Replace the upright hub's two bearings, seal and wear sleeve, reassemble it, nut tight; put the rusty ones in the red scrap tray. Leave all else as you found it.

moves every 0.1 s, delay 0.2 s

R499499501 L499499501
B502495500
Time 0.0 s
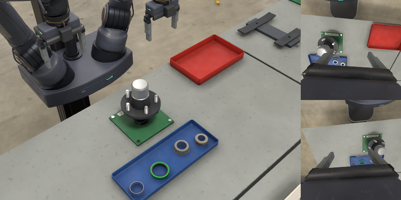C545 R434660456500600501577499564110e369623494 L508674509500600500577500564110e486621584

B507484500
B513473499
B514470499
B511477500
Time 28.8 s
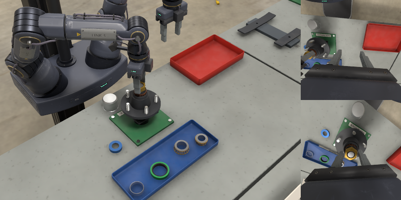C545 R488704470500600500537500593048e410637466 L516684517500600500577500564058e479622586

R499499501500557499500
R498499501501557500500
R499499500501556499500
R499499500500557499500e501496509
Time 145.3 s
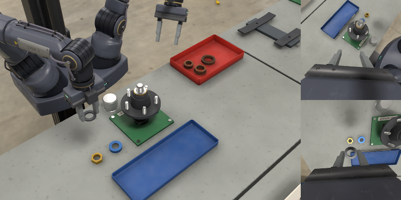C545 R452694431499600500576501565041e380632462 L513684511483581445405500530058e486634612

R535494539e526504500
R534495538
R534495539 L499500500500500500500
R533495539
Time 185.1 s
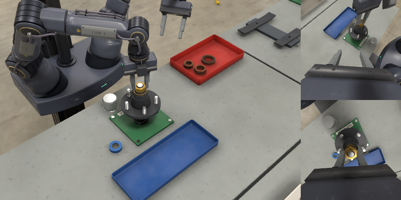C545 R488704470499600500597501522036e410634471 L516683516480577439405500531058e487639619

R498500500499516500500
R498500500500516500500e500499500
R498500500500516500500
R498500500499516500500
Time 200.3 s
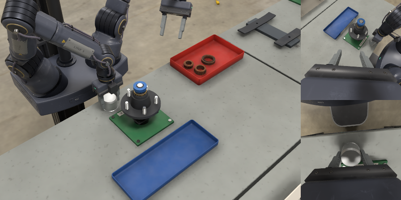C545 R456742490500600500577500564060e401631470 L516683516480577439405500531058e487638619

R499451500
R499450500
R502450498
R506452496
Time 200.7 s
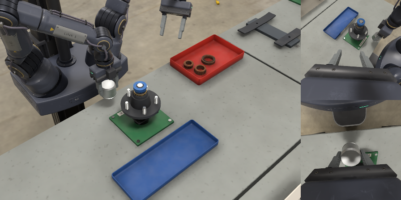C545 R456723490500600500577500564060e390626473 L516683516480577439405500531058e487638619

R512455492
R519458488
R527465483
R532473479
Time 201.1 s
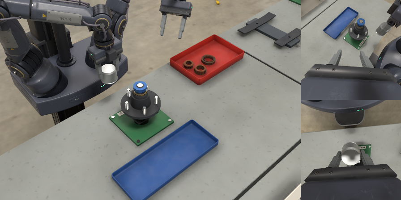C545 R460701488500600501577500564060e384624476 L516683516481577439405500531058e487638619

R537479476
R537486476
R535495477e535516491
R530503481e530516492
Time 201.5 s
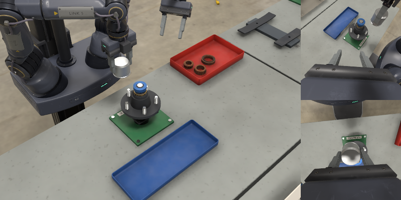C545 R474689479499600501577500564060e396627474 L516683516481577439405500530058e487638619

R519512488e519511494
R507517495
R500512499
R499504500
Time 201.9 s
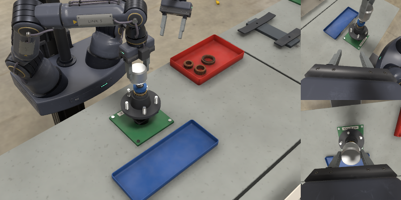C545 R487690470499600501577500564060e409634470 L516683516481577439405500530058e487638619

hold
hold
R498499500
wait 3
R498509501
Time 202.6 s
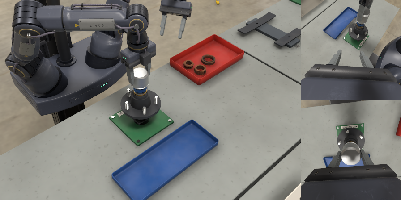C545 R488694470500600500577500564060e409634470 L516683516480577439405500531058e487638619

R499520501
R499523500
R499521500
R498517501
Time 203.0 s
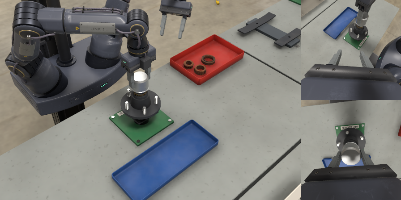C545 R488699470500600500577500564060e409635469 L516683516480577439405500531058e487638619

R498514501
R498512500
R499510500
R499512500
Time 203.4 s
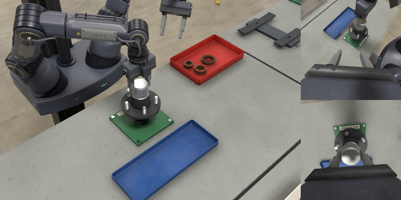C545 R488707471500600500577500564060e410636468 L516683516481577439405500531058e487638619

R499516500
R499517500
hold
hold
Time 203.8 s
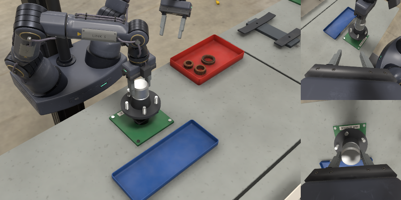C545 R488707470500600500577500564060e411636468 L516683516481577439405500531058e487638619

R499508500
R499502500500500500519
R499500500
hold
hold
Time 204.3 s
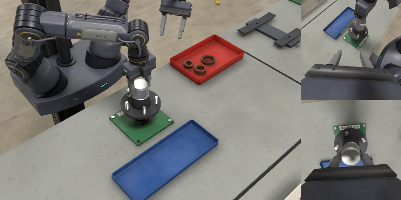C545 R488707470500600500577500564060e410636468 L516683516480577439405500531058e487638619

hold
R497498500
R498496500
R499483500
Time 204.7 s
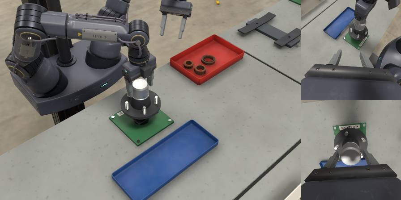C545 R488707470500600500577500564079e410636468 L516683516480577439405500531058e487638619

R498468500
R493457499
R486456497
R471468491e473490499
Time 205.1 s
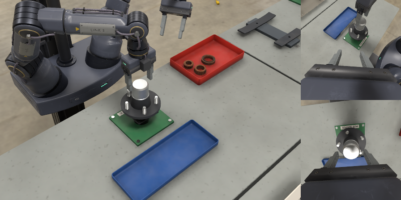C545 R487697470500600500577500564079e409634469 L516683516480577439405500531058e487638619

R456483486e458488497
R448494484e452487500
R448496485e452488504
R448497484
